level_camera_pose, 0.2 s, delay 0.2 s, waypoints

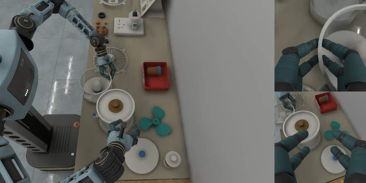R 6 733 247, 21 65 74, 96 0 -27, 41, tips 19 -29 131, 19 29 131, -19 29 131, -19 -29 131. L -97 992 647, 31 70 -64, -89 -3 -46, 0, tips 18 8 129, 19 -6 130, -19 -7 130, -19 6 130. Base. Camera 1100, 6 87 49, 100 -7 0
R502683312521565574596500473041t500500500i500500500m500500500r500500500 L476748412531570436411497454000t500500500i500500500m500500500r500500500 B500500500

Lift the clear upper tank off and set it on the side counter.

R502683312520564574596500473042 L476748412533569436411500454016t500513501i500487500m500488501r500513500
